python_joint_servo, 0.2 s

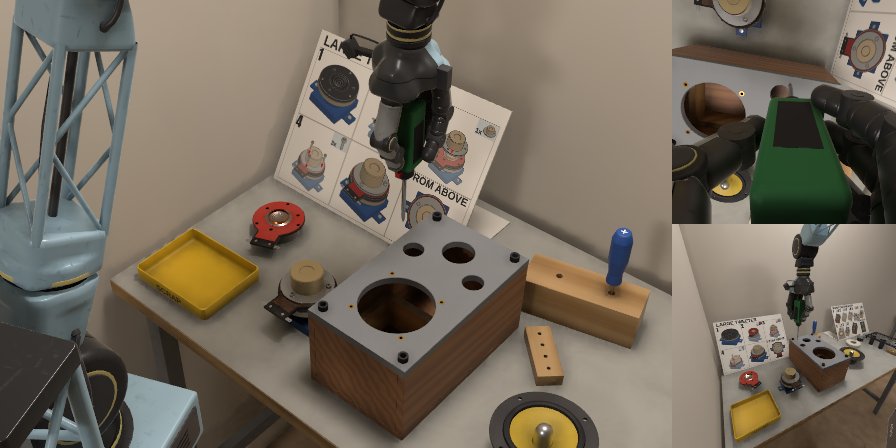R joints 21 15 -7 104 2 61 -12, 590 -262 328, 0 0 -100, 96 -27 0, 36, tips 0 -23 177, 30 30 181, 0 36 179, -30 17 178. Torso joints 476. Camera -487 -548 1125, 72 26 -65, 33 -94 -2
arm.servo_j([0.358, 0.255, -0.120, 1.819, 0.035, 1.073, -0.213])
arm.gripper.move(0.036)
arm.move_thumb(0.000, -0.023, 0.177)
arm.move_index(0.030, 0.030, 0.181)
arm.move_middle(0.000, 0.036, 0.179)
arm.move_ring(-0.030, 0.017, 0.178)
torso.move(0.476)

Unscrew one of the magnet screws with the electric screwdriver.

arm.servo_j([0.314, 0.199, -0.097, 1.925, 0.024, 1.021, -0.178])
arm.gripper.move(0.021)
arm.move_thumb(0.000, -0.003, 0.170)
arm.move_index(0.030, 0.015, 0.177)
arm.move_middle(0.000, 0.015, 0.173)
